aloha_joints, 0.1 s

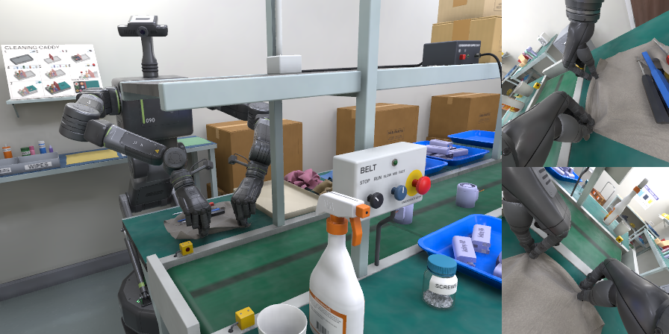R joints 90 19 -113 76 51 -47 76, 620 -68 18, 1 0 -100, 100 10 1, 0, tips 15 40 126, 24 49 125, 9 51 127, -10 43 56, -22 42 51. L joints 79 21 -92 55 106 -43 -39, 625 63 16, 1 -2 -100, -47 88 -2, 0, tips 14 -40 125, 25 -48 125, 2 -46 125, -11 -43 56, -22 -42 51. Torso joints 246. Base. Camera 1483 -398 461, -83 48 -27, 51 86 -5
[1.382, 0.361, -1.605, 0.962, 1.844, -0.747, -0.678, 0.00, 0.014, -0.040, 0.125, 0.025, -0.048, 0.125, 0.002, -0.046, 0.125, -0.011, -0.043, 0.056, -0.022, -0.042, 0.051, 1.571, 0.338, -1.970, 1.328, 0.882, -0.826, 1.319, 0.00, 0.015, 0.040, 0.126, 0.024, 0.049, 0.125, 0.009, 0.051, 0.127, -0.010, 0.043, 0.056, -0.022, 0.042, 0.051, 0.246, 0.000, 0.000, 0.000]

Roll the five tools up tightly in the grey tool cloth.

[1.404, 0.372, -1.644, 0.985, 1.871, -0.731, -0.668, 0.00, 0.017, -0.061, 0.117, 0.021, -0.039, 0.121, 0.005, -0.038, 0.120, -0.011, -0.043, 0.056, -0.022, -0.041, 0.051, 1.577, 0.342, -1.968, 1.340, 0.884, -0.833, 1.320, 0.00, 0.017, 0.064, 0.117, 0.021, 0.039, 0.121, 0.005, 0.039, 0.120, -0.011, 0.042, 0.056, -0.021, 0.041, 0.052, 0.246, 0.000, 0.000, 0.000]
